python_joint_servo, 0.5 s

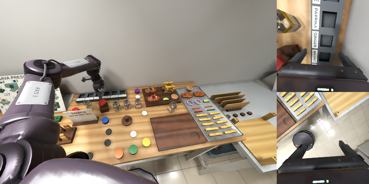R joints 6 130 -15 105 -72 37 103, 362 -506 269, 0 0 -100, 0 -100 0, 110. L joints 100 50 -129 51 -69 24 -149, 550 519 66, 0 0 -100, 89 46 0, 110. Torso joints 766. Base. Head 20 44. Camera 132 28 620, 67 25 -70, 34 -94 0
right.servo_j([0.111, 2.277, -0.260, 1.831, -1.251, 0.646, 1.803])
right.gripper.move(0.110)
left.servo_j([1.745, 0.871, -2.243, 0.889, -1.200, 0.420, -2.604])
left.gripper.move(0.110)
torso.move(0.766)
base.move(0.000, 0.000, 0.000)
head.move(0.352, 0.775)

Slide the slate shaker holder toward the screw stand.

left.servo_j([1.690, 0.864, -2.247, 0.845, -1.156, 0.437, -2.617])
